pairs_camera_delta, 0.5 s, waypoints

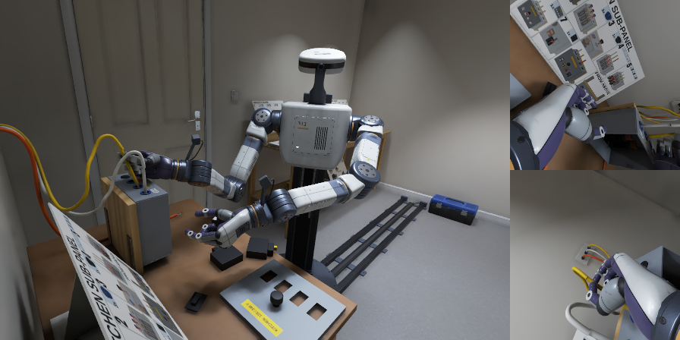R -349 -32 666, -48 -2 -88, -85 -24 47, 0, tips 22 39 106, 19 55 109, 6 45 62, -10 43 56, -22 41 51. L -150 133 641, -96 -9 27, 26 -64 72, 26, tips 15 -19 125, 15 -75 125, 6 -43 74, -10 -40 66, -22 -39 59. Base. Camera 497, 4 -95 -32

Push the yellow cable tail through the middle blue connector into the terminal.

R: position x=+27 y=+17 z=+7 rotation rx=+20.7 ry=+4.2 rz=-4.8 thumb thumb_x=-1 thumb_y=+19 thumb_z=-13 index index_x=+5 index_y=-21 index_z=-15 middle middle_x=+0 middle_y=+0 middle_z=+0 ring ring_x=-1 ring_y=+0 ring_z=+0 little little_x=+0 little_y=+0 little_z=+0 | L: position x=+0 y=+0 z=+0 grip=+1 thumb thumb_x=+0 thumb_y=+0 thumb_z=+0 index index_x=+0 index_y=+0 index_z=+0 middle middle_x=+0 middle_y=+0 middle_z=+0 ring ring_x=+0 ring_y=+0 ring_z=+0 little little_x=+0 little_y=+0 little_z=+0
